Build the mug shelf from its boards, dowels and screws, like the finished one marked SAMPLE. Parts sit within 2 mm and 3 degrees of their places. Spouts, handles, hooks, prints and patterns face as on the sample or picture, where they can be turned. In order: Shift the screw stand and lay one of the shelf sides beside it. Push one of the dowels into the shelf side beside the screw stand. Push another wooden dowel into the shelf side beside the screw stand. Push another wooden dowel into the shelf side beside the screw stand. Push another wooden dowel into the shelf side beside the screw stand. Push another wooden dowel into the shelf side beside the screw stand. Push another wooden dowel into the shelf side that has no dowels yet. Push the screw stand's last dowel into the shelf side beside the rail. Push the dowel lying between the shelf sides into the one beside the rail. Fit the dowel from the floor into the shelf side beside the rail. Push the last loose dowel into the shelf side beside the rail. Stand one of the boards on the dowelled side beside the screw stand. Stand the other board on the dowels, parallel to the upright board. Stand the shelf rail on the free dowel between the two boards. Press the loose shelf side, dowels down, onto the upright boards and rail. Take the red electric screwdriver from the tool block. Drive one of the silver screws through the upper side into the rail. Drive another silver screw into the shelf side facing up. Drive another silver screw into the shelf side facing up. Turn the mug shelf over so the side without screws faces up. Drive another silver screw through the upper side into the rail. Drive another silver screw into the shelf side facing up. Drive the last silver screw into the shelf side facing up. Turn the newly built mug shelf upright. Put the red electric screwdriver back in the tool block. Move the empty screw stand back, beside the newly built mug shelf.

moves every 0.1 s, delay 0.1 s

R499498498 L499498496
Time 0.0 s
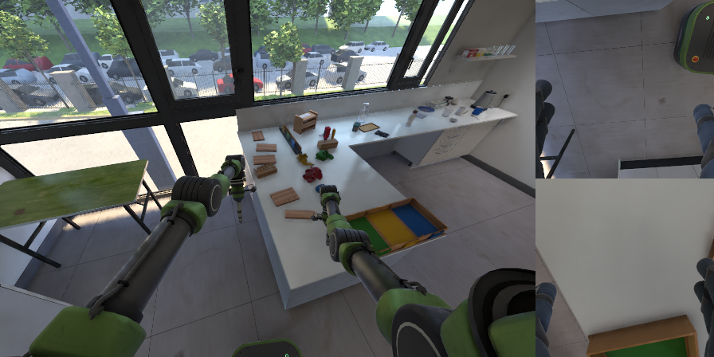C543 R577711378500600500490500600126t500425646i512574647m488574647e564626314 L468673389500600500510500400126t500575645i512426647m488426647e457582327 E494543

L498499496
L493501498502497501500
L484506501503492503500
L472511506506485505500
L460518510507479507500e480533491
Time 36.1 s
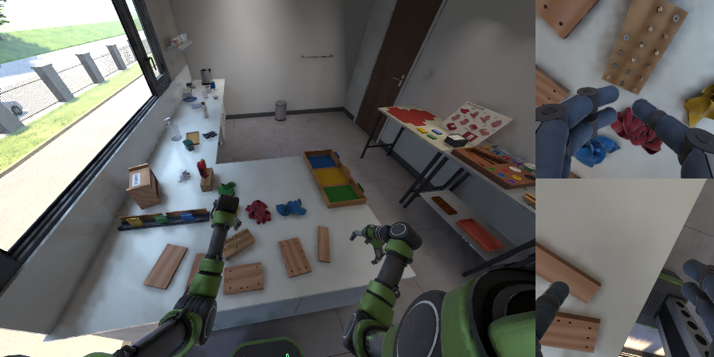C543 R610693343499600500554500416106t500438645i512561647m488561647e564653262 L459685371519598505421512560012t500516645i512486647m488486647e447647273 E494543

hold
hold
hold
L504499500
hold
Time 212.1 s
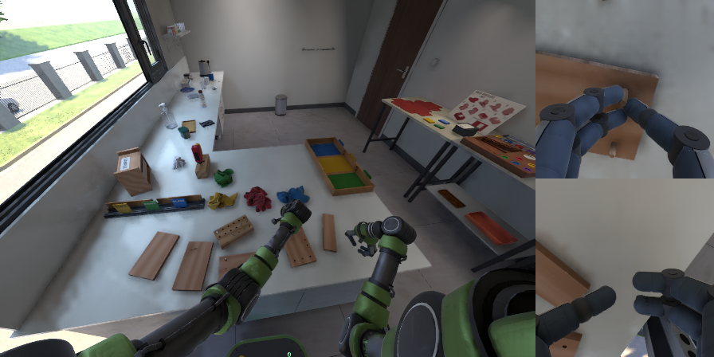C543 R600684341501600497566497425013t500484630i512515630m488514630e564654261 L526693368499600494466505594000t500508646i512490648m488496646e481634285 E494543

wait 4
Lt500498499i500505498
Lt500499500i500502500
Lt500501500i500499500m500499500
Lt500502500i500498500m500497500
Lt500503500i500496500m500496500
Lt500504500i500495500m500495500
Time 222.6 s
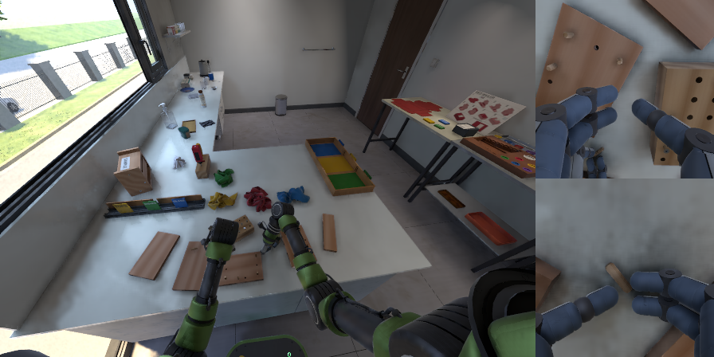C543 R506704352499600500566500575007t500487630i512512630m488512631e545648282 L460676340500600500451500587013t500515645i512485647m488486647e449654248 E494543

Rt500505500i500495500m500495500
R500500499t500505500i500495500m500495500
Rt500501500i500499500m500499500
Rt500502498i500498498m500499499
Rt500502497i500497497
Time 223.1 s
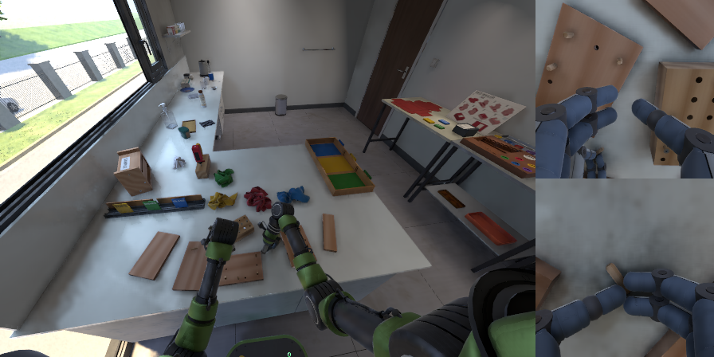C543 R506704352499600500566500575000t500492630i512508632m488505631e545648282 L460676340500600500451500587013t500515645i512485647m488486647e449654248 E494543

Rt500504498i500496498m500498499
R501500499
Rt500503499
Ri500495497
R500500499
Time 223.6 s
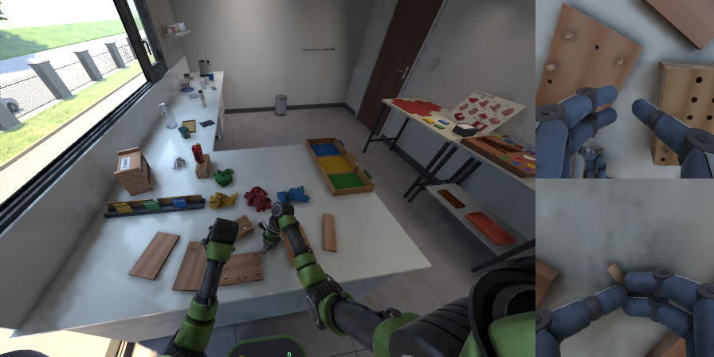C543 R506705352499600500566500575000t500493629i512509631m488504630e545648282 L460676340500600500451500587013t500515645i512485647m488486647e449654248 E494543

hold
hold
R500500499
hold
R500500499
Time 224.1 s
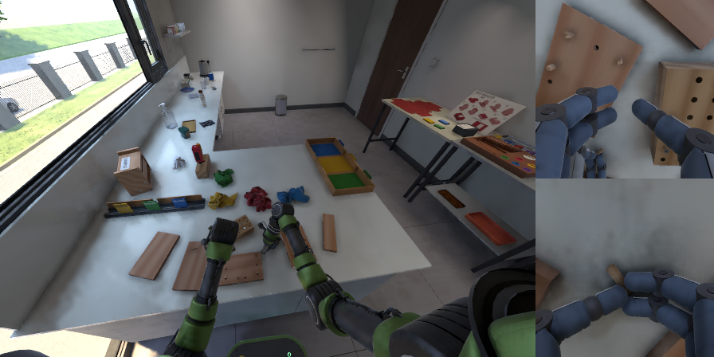C543 R506705352500600500566500575000t500494629i512508631m488504630e545648282 L460676340500600500451500587013t500515645i512485647m488486647e449654248 E494543

hold
R500500499
hold
hold
R500496499502501500500
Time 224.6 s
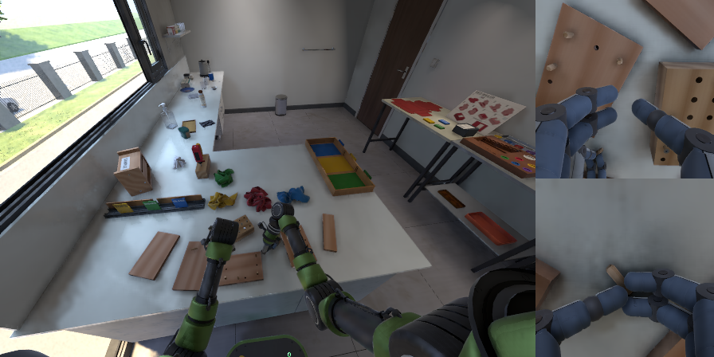C543 R506705352499600500566500575000t500494629i512508631m488504630e545648282 L460676340500600500451500587013t500515645i512485647m488486647e449654248 E494543

R500492499503502501500
R500489498504503501500
R501488498503503502500
R501487498503503502500t500501500i500494496
R501488499503502502500
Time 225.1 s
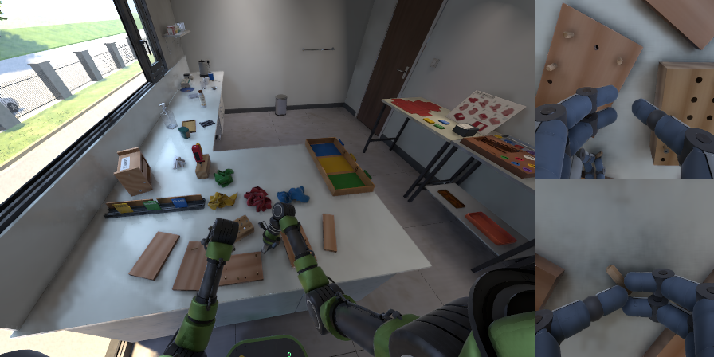C543 R506702351499600504568498573000t500494629i512508631m488504630e545649280 L460676340500600500451500587013t500515645i512485647m488486647e449654248 E494543

R500491499
hold
hold
hold
R505494500503502502500
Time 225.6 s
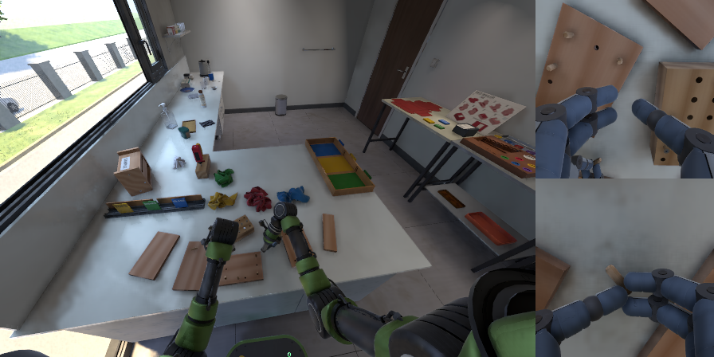C543 R506699352497600507570497572000t500494629i512508631m488504630e546650278 L460676340500600500451500587013t500515645i512485647m488486647e449654248 E494543

R510489501505503505500
R517482502508505509500
R522477503511505512500 L502499499
R526475504513507515500 L509499501500499499500
R528475504514507516500 L519498504500497498500
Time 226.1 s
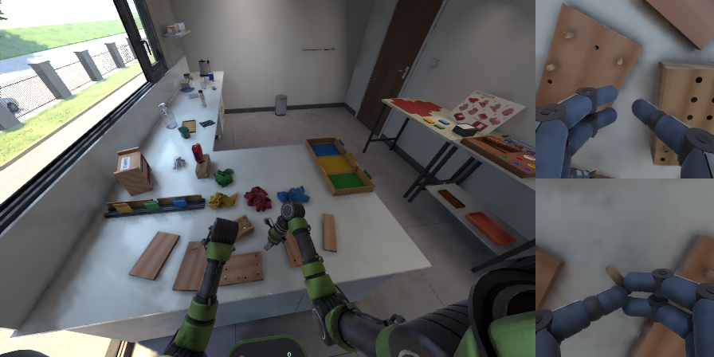C543 R511694353489598514573498568000t500494629i512508631m488504630e550651273 L460676340500600500451500587013t500515645i512485647m488486647e449654248 E494543

R530477505515508517500 L534497509499495497500
R531480505516508517500 L547496513498494496500
R532483505517509518500 L558494517498493495500
R534486505517509519500 L564494518498492494500
R535490505518510520500 L567494519498491493500
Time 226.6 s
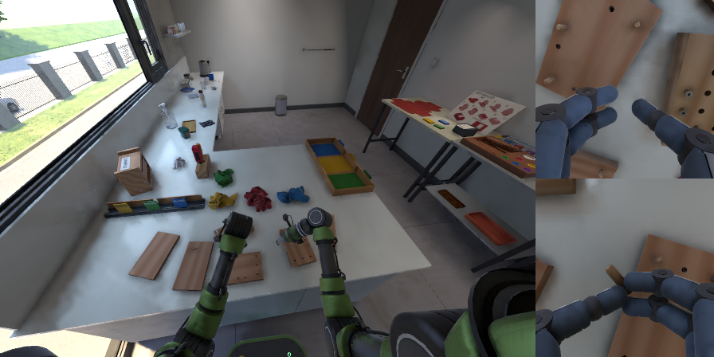C543 R522685356469588537580503560000t500494629i512508631m488504630e555654261 L474675344504600498446504584013t500515645i512485647m488486647e453653256 E494543

R535493506518510520500 L568494518498491493500
R535498506518510520500 L568494518498491493500
R534503506518510520500 L568494518498491493500
R534508506519510520500 L568494519498491493500
R534512506519510520500 L567494519498491493500
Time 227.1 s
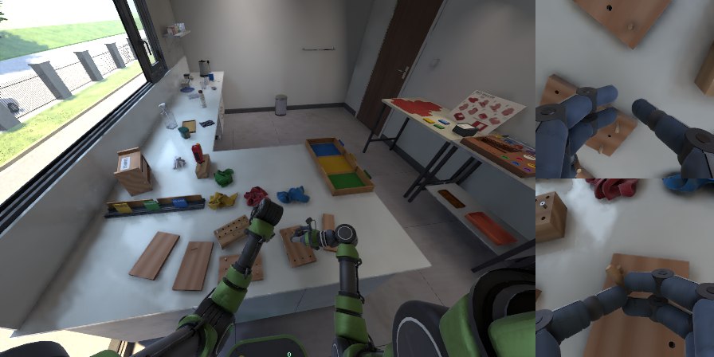C543 R536682359454564562585513550000t500494629i512508631m488504630e556655250 L502673352514599496436512576013t500515645i512485647m488486647e465646271 E494543

R532516506518510519500 L567493519498492493500
R530518505516509518500 L566493519498492493500
R525517504513508514500 L566494518498492493500
R519514503510506511500 L564496517498491494500
R511509501506504506500 L556501514498492495500
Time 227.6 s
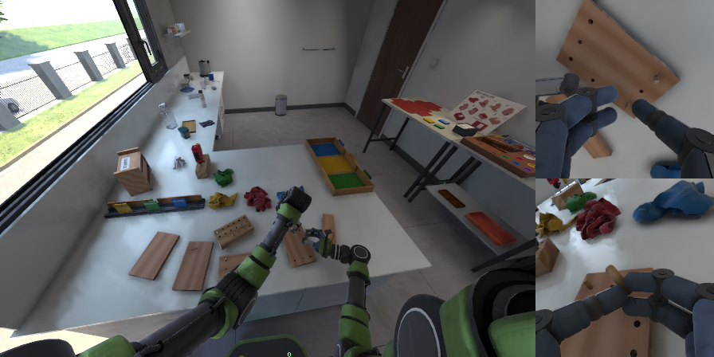C543 R550688362450533580586525543000t500494629i512508631m488504630e556655249 L531671360523597495429521567013t500515645i512485647m488486647e480635284 E494543

L546507509499494495500
L531514504
R499499499501500500500 L518517500
L508513499
hold
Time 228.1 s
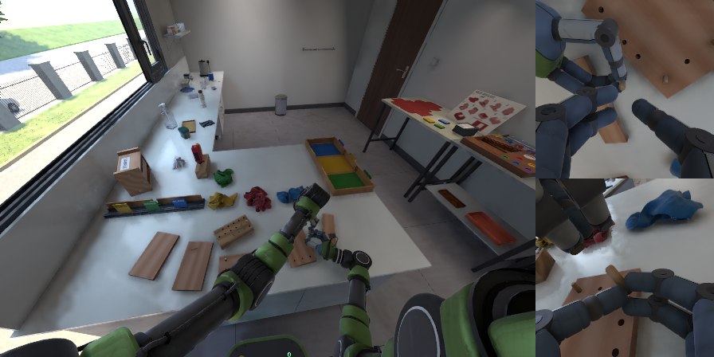C543 R552690362451525584586528542000t500494629i512508631m488504630e556655250 L549675364529596495425526561013t500515645i512485647m488486647e490624290 E494543

hold
hold
R499499499
hold
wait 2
R498499499 L498498498
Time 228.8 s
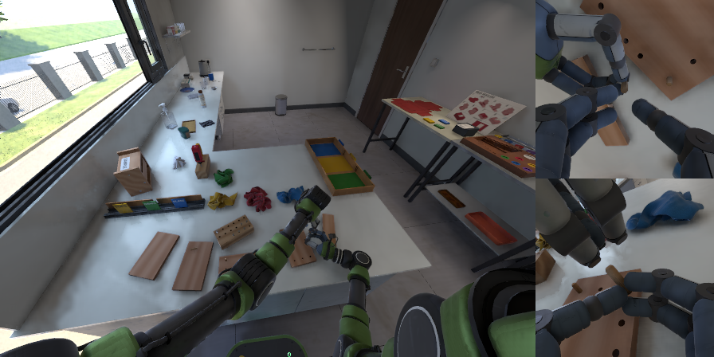C543 R552690363451525584586527542000t500494629i512508631m488504630e556655250 L550677365529595495425526561013t500515645i512485647m488486647e491623290 E494543

R497499499
hold
L498499499
hold
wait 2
L500502499498495501500
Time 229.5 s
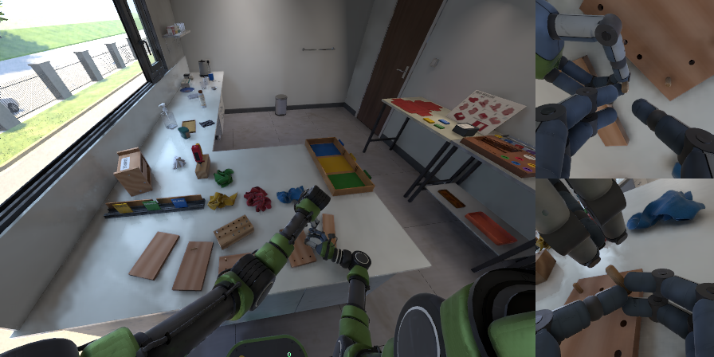C543 R552690363451525584586528542000t500494629i512508631m488504630e556655250 L550676364529595495425526561013t500515645i512485647m488486647e491624290 E494543

L500506499497491501500
L501509499496488501500
R500499499 L500510498496488501500
L501509498497491501500
L501508498
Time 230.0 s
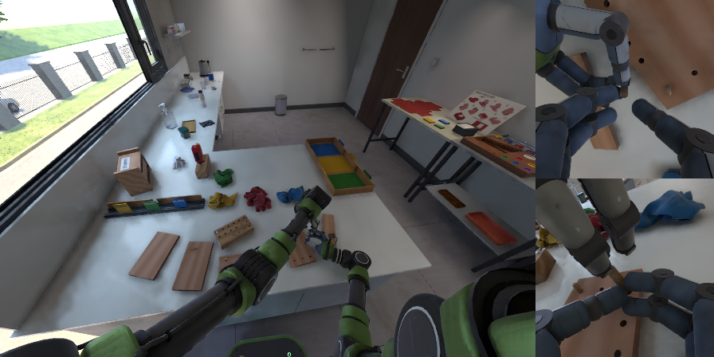C543 R552690362451525584586528542000t500494629i512508631m488504630e556655250 L550679364529596495418528550013t500515645i512485647m488486647e492621292 E494543

L501508498
L501506498
L501504499
hold
hold
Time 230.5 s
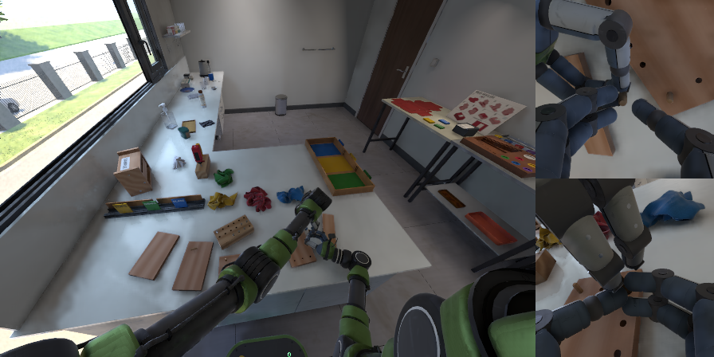C543 R552690362451525584586527542000t500494629i512508631m488504630e556655250 L551683364528596494416528547013t500515645i512485647m488486647e494619293 E494543

hold
hold
L498499498t500495500i500506500m500505500
hold
L499499498t500495500i500506500m500505500
Lt500495500i500506500m500506500
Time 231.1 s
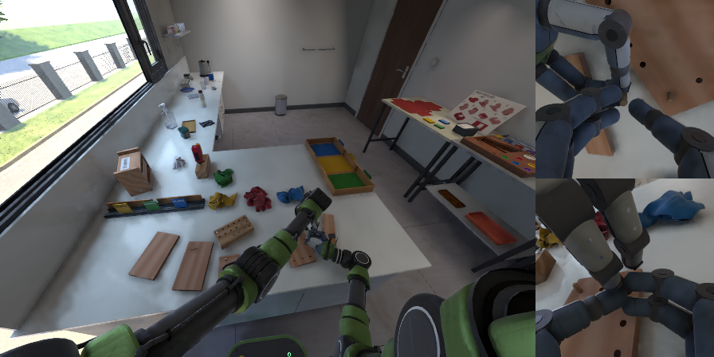C543 R552690362451525584586528542000t500493629i512508631m488504630e556655250 L551683364528596494416528547005t500512645i512489647m488489647e494619293 E494543

Lt500495500i500501499m500505500
Lt500499500i500503499m500502500
Lt500498499i500505498m500501499
Li500506498
Lt500496498i500507498m500502499
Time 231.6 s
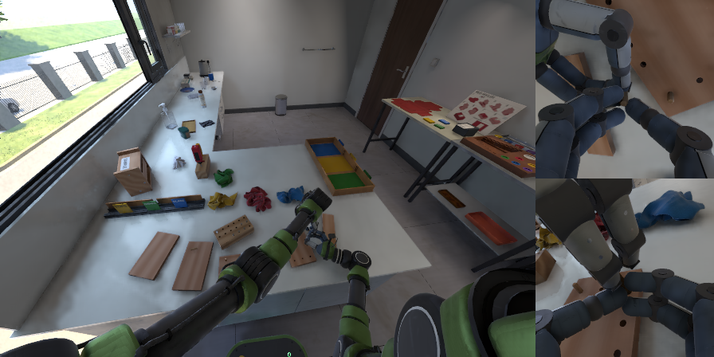C543 R552690362451525584586528542000t500493629i512508631m488504630e556655250 L551683364528596494416528547000t500509646i512490647m488494646e494619293 E494543

Li500506498
hold
Lt500497499
hold
hold
hold
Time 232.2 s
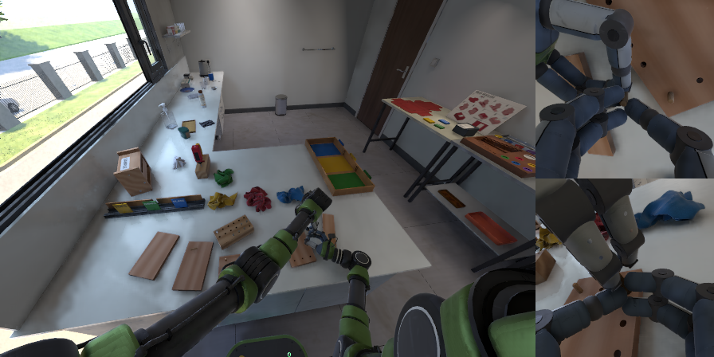C543 R552690363451525584586527542000t500493629i512508631m488504630e556655250 L551683364528596494416528547000t500509645i512491647m488496646e494619293 E494543

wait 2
Rt500501500i500496497
Ri500498499
Rt500499500i500501500m500501500
Rt500498500i500502500m500503500
Rt500496500i500504500m500504500
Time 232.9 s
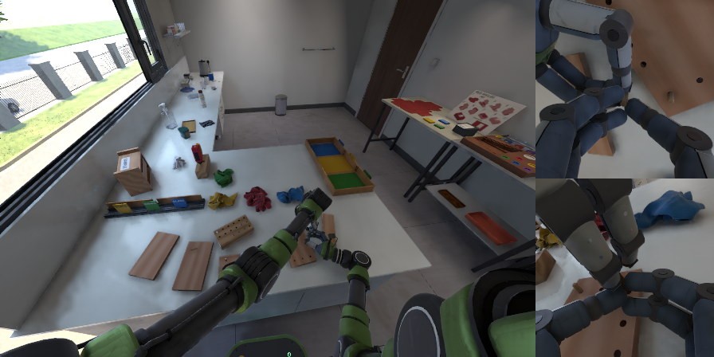C543 R552690362451525584586527542000t500493629i512509632m488504630e556655250 L551683364528596494416528547000t500509645i512491647m488496646e494619293 E494543

Rt500495500i500505500m500505500
Rt500492500i500506500m500508501
Rt500494500i500504499
Ri500502499
Rm500503500
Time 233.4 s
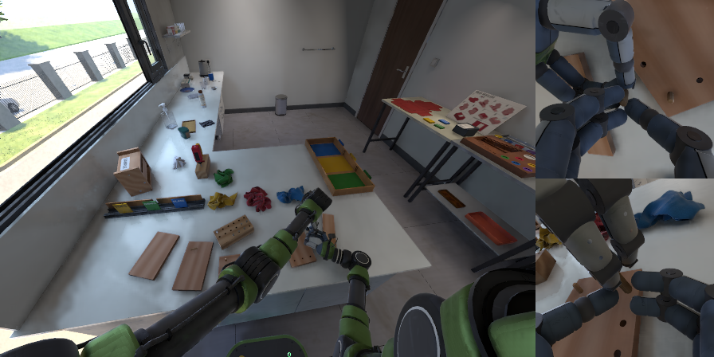C543 R552690362451525584586527542011t500485629i512515631m488512630e556655250 L551683364528596494416528547000t500508645i512491647m488496646e494619293 E494543

hold
hold
hold
R500500496
R503501492
R507501485
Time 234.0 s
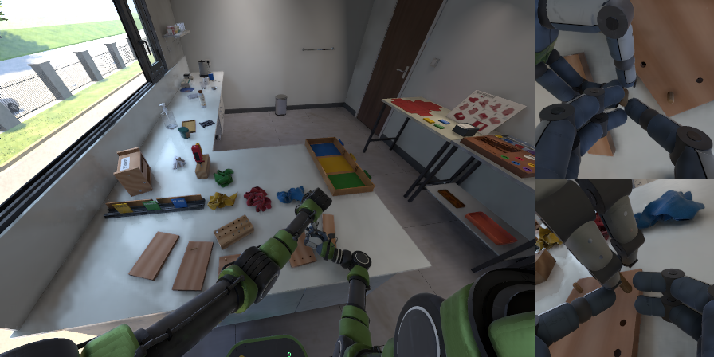C543 R552690362451525584586528542014t500484629i512515631m488515630e556655250 L551683364528596494416528547000t500508645i512491647m488496646e494619293 E494543

R511498479 L499499498
R515494470
R518490464
R513486461500498502500
R502483463500496504500
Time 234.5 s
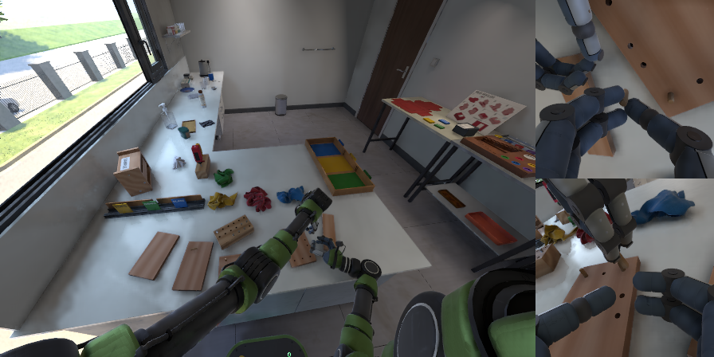C543 R558688352451525584586528542014t500484629i512515631m488515630e553655245 L551683364528596494416528547000t500508645i512491647m488496646e493619293 E494543

R478480475500492507500
R456480488501490509500
R440480495501487511500
R434482495500487511500
R433483491499486511500
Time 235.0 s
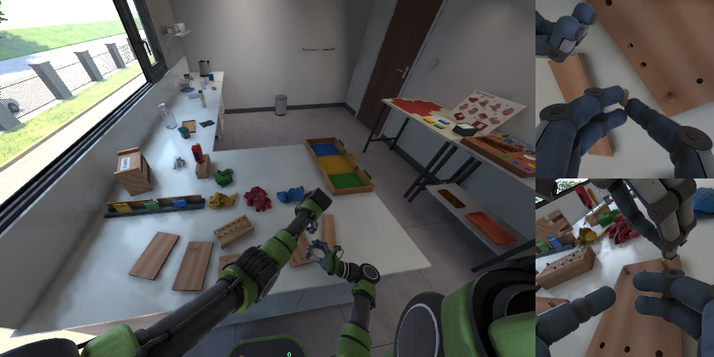C543 R545681344439519577577536552014t500484629i512515631m488515630e549655239 L551683364528596494416528547000t500508645i512491647m488496646e494619293 E494543

R433485487498486510500
R433487482497486509500
R434489478496485507500
R436492473495485506500
R438494468495485504500
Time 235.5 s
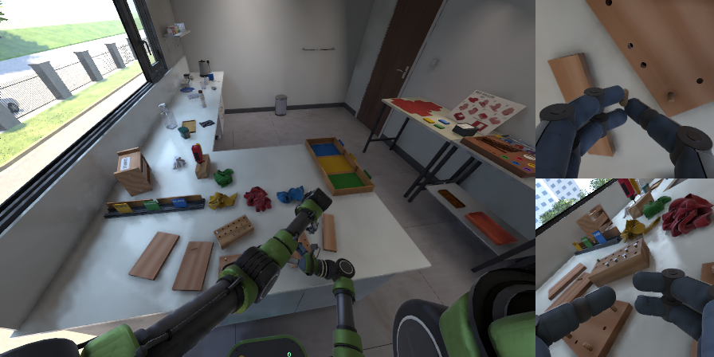C543 R517675338423513562560548564014t500484629i512515631m488515630e551654233 L551683364528596494416528547000t500508645i512491647m488496646e494619293 E494543

R440497464495486503500
R442500460495486501500
R445503456495486499500
R449506452496486497500
R453510448496486494500
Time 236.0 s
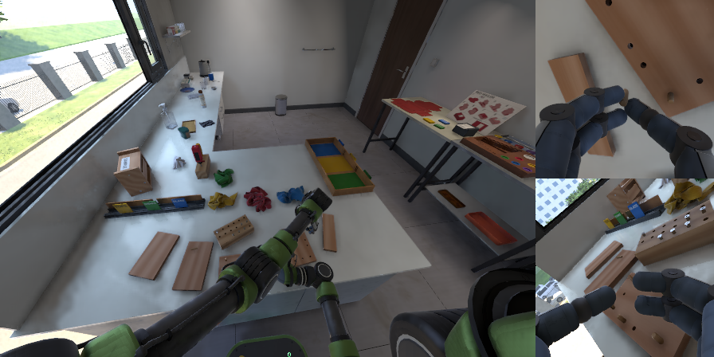C543 R493675322412515545545554571014t500484629i512515631m488515630e556653227 L551683364528596494416528547000t500508645i512491647m488496646e494619293 E494543

R457513446497486492500
R463518443498486490500
R468522442500486488500
R476527441502487486500
R482531441504487484500
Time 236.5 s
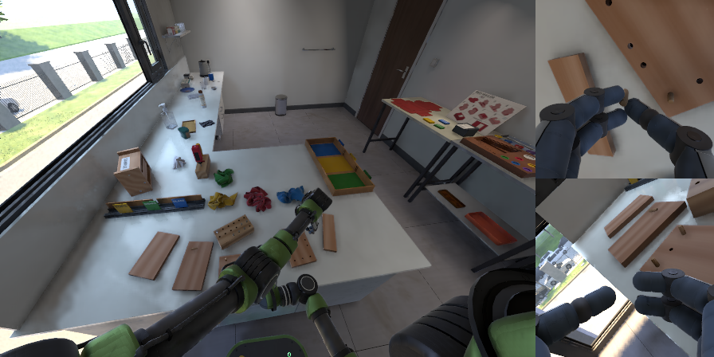C543 R477682299408528527538551577014t500484629i512515631m488515630e565651222 L551683364528596494416528547000t500508645i512491647m488496646e494619293 E494543

R491537443506488481500
R499542446507488479500
R509546453509489477500 L499500498501504501500
R518550459510490476500 L498501498501508503500
R525552468511492475500 L498503497501511504500
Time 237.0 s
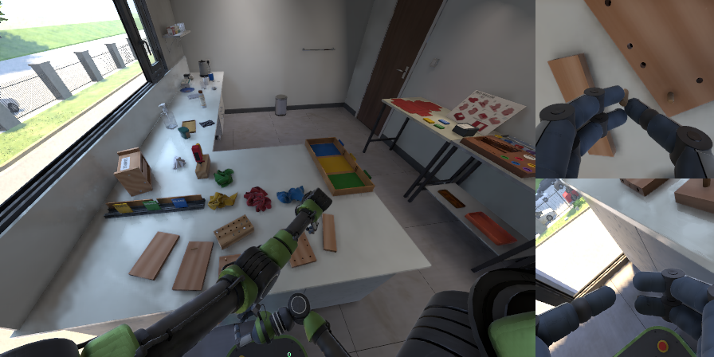C543 R475699277416551516536533587014t500484629i512515631m488515630e576648219 L551683364528596494417527549000t500508645i512491647m488496646e494619293 E494543

R532553475510494475500 L498503497501512505500
R536553483509496475500 L498503497502513505500
R541552488507497476500 L498503497502514505500
R543551492505499476500 L498503496502514505500
R545549494503501477500 L498504496502514505500
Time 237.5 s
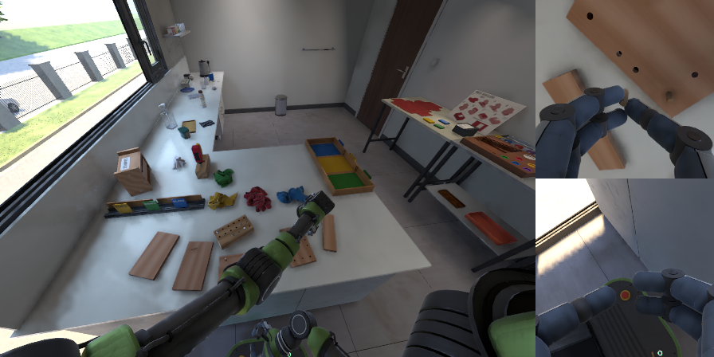C543 R490722269437575518537509593014t500484629i512515631m488515630e583645217 L550685363520598492426520564000t500508645i512491647m488496646e495619292 E494543

R547548494500504477500 L498503496502514505500
R548546494498506477500 L498503496502514505500
R550545492495508478500 L498503496502514505500
R550543490493510478500 L498504496502513505500
R550542485490512479500 L498504497502513505500
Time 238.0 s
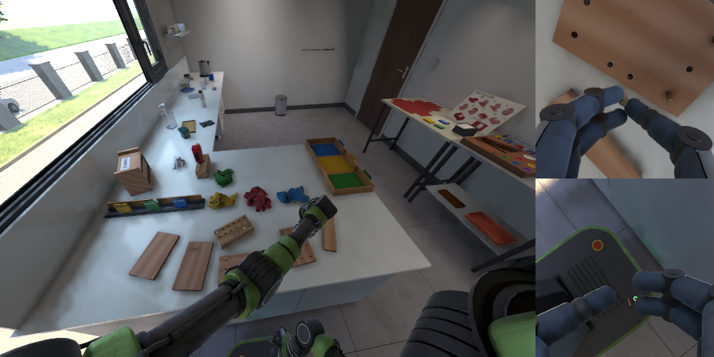C543 R510742266465591520544498590014t500484629i512515631m488515630e582644213 L550686362511599491439513578000t500508645i512491647m488496646e495620291 E494543

R548540482488514479500 L498504496502513505500
R545535478486515481500 L498504496502514505500
R539530477486515483500 L498505496502513505500
R530522479488513487500 L499507497501510504500
R521516484491509490500 L499509498501506502500
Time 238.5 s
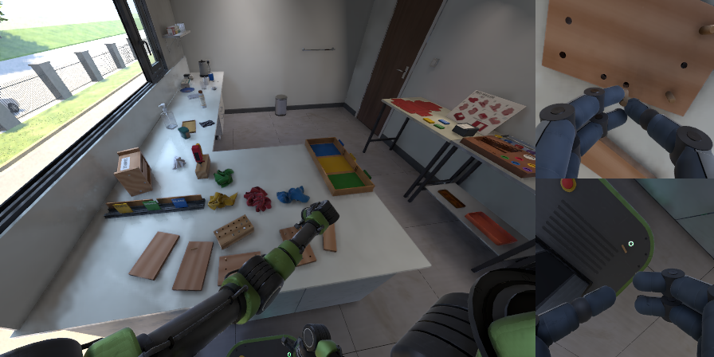C543 R530757258493600506560499580014t500484629i512515631m488515630e575645211 L549688361502600493454507588000t500508645i512491647m488496646e496622288 E494543

R512508491495505494500 L499507499
R505504496 L499504499
hold
hold
hold
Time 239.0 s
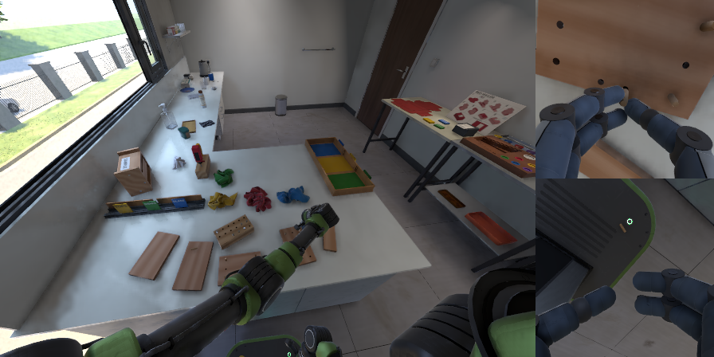C543 R535761255500600500565500576014t500484629i512515631m488515630e572646211 L549691361500600493457506590000t500508645i512491647m488496646e496622288 E494543

hold
hold
hold
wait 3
R500500500 L499501499
L499503499
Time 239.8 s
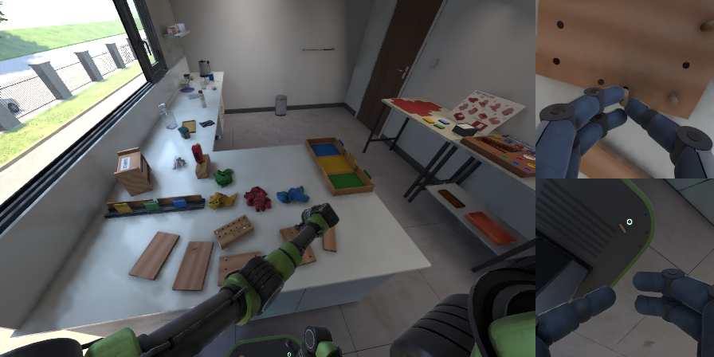C543 R534761255500600500565500576014t500484629i512515631m488515630e572646211 L549691361500600493457506590000t500508645i512491647m488496646e496622288 E494543

L499504499
L500504499
L500505499
L500505499
hold
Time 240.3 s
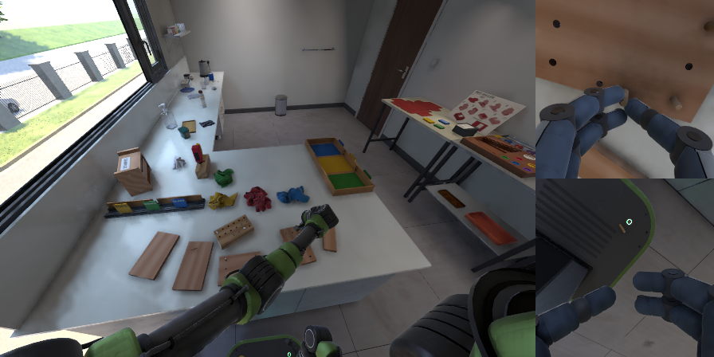C543 R535761255500600500565500576014t500484629i512515631m488515630e572646211 L549693361500600493457506590000t500508645i512491647m488496646e496621288 E494543

hold
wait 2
Lt500498499i500504498
Lt500499500i500502500
L499500499t500501500i500499500m500499500
Lt500502500i500498500m500497500
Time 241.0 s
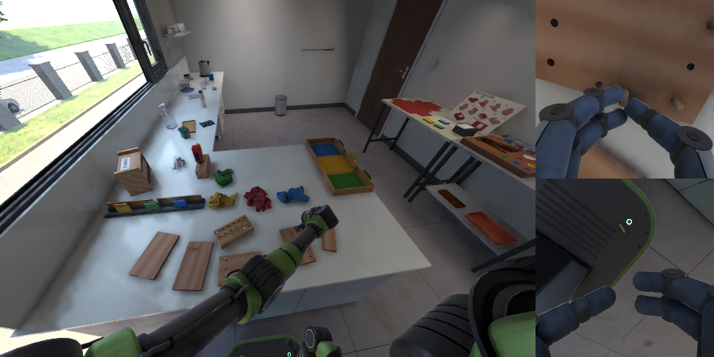C543 R535761255500600500565500576014t500484629i512515631m488515630e572646211 L549694361500600493457506590000t500509645i512490648m488496646e496621288 E494543

Lt500504500i500497500m500496500
Lt500505500i500495500m500495500
Lt500505500i500495499m500493500
Li500497499m500494501
Li500499499m500495501
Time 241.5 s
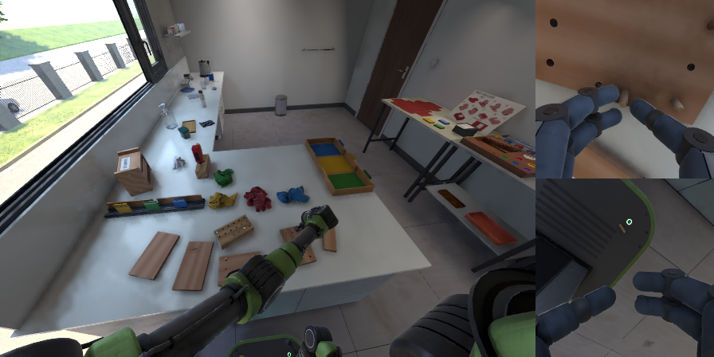C543 R535761255500600500565500576014t500484629i512515631m488515630e572646211 L549694361500600493457506590009t500514645i512486647m488490646e496621288 E494543

hold
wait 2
L499498499
L499492499
L499487498501500500500
L500486493505500502500
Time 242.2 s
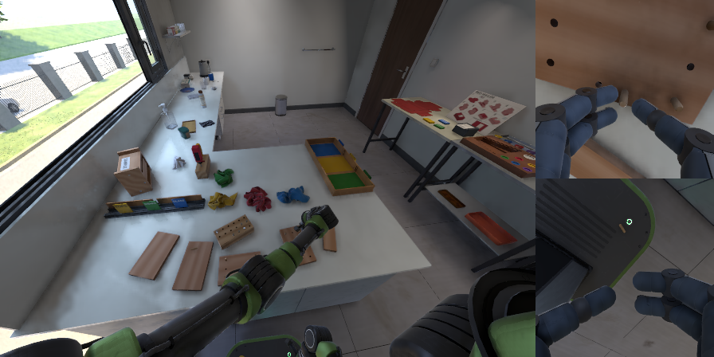C543 R535761255500600500565500576014t500484629i512515631m488515630e572646211 L549694361500600493457506590012t500515645i512485646m488486646e496621288 E494543

L502489487511500503500
L502494483514500504500
L503497483515500504500
L501501488511500503500
L501506493506500502500
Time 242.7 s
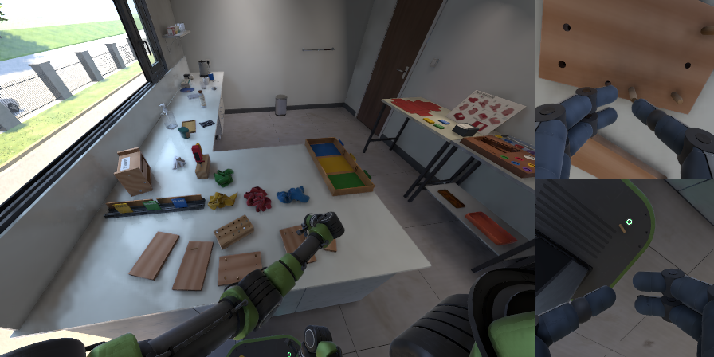C543 R535761255500600500565500576014t500484629i512515631m488515630e572646211 L550690357496600506457493590012t500515645i512485646m488486646e494629280 E494543

L500511497
L500514499
L499515499
L499516499
L499514499t500501501
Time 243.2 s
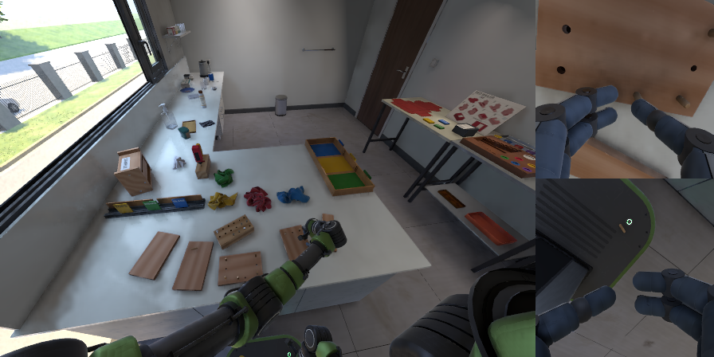C543 R535761255500600500565500576014t500484629i512515631m488515630e572646211 L550693356495599512457487589012t500515645i512485646m488486646e495630279 E494543

Lt500502502
hold
L499513498t500503502
Lt500503503
Lt500504503
L499509498
L499501498t500504503
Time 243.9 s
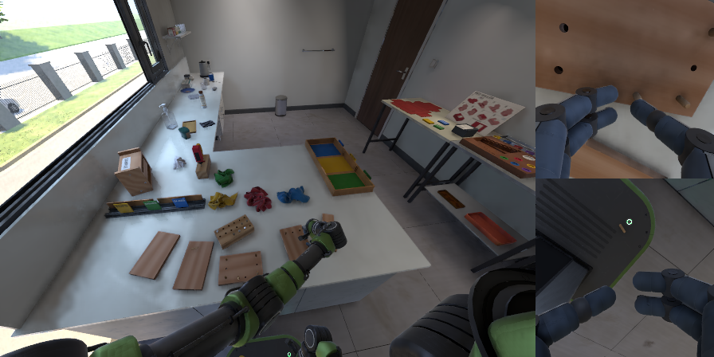C543 R535761256500600500565500576014t500484629i512515631m488515630e572646212 L551693357494599514457485589011t500514644i512485646m488486646e496629279 E494543

L499488499t500504503
L500472502497501499500
L502453506498502499500t500501501
L505440509498504499500t500498499
L507435511498505499500
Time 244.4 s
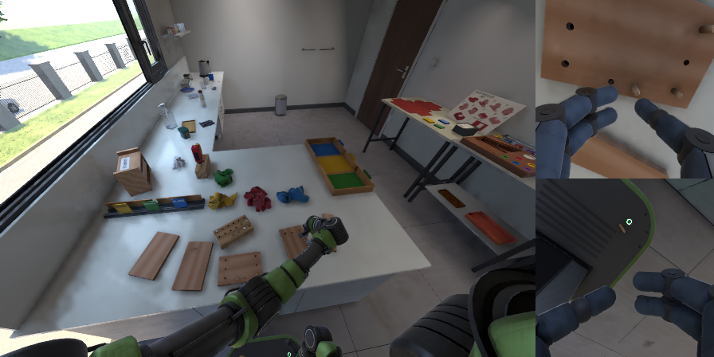C543 R535761255500600500565500576014t500484629i512515631m488515630e571646211 L551686356495599511458488590015t500518647i512485646m488486646e494630278 E494543

L509434513497506498500t500498498
L510434514497506498500
L510434515497506498500
L510433515498505499500
L510433514498505499500
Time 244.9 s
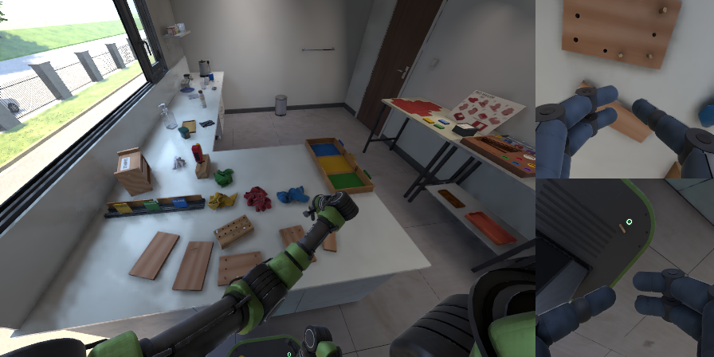C543 R535761255500600500565500576014t500484629i512515631m488515630e572646211 L555659362498600508465492593013t500516645i512485646m488486646e499622285 E494543

L510433513498505499500
L510434513498506498500
L509435514498506498500
L509438514498505498500
L507446512498504499500
